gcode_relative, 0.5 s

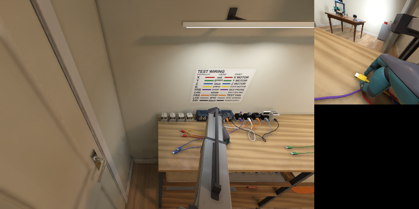R 466 -506 869, -10 -40 -91, -97 26 0, 5, tips 16 31 121, 16 66 123, 6 36 85, -9 31 77, -18 32 69. Base. Camera 35 144 1704, 74 -23 -64, -30 -95 0

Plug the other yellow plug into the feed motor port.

G91 G1 X-0.1 Y-0.6 Z-4.6 A0.0 B0.0 C0.0 S0.0
M100 (thumb) 0.6 7.2 -1.4
M100 (index) 0.2 -3.8 -0.3
